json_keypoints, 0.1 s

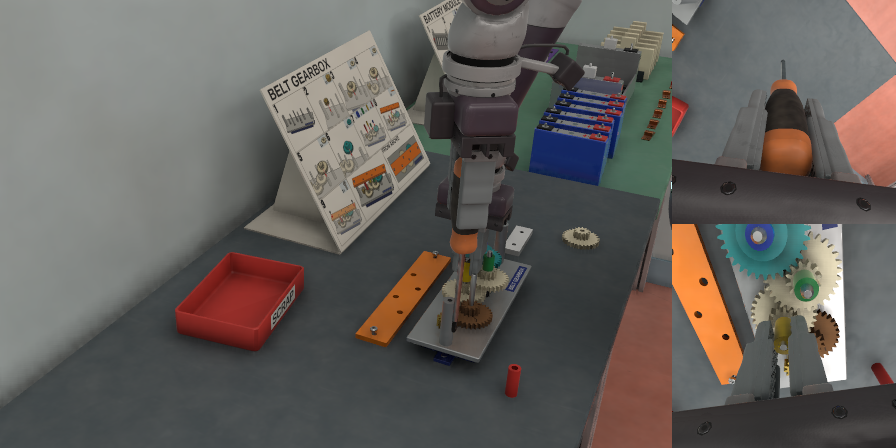R 393 73 948, 1 0 -100, -100 1 -1, 14. L 323 356 1181, 0 -1 -100, -53 85 0, 30. Base. Camera 127 1055 1541, 38 -79 -47, -90 -45 2
{"right": {"points": [392.6, 72.8, 1068.4, 410.4, 72.9, 948.5, 376.3, 73.2, 948.3]}, "left": {"points": [323.5, 356.5, 1301.0, 309.9, 377.0, 1180.9, 336.3, 334.7, 1181.0]}, "base": [0.0, 0.0, 0.000]}

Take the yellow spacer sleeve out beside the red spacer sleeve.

{"right": {"points": [388.3, 77.8, 1100.4, 398.9, 78.1, 980.5, 378.9, 78.2, 980.4]}, "left": {"points": [323.1, 356.3, 1301.5, 311.9, 372.8, 1181.4, 333.4, 338.3, 1181.5]}, "base": [0.0, -0.1, 0.000]}
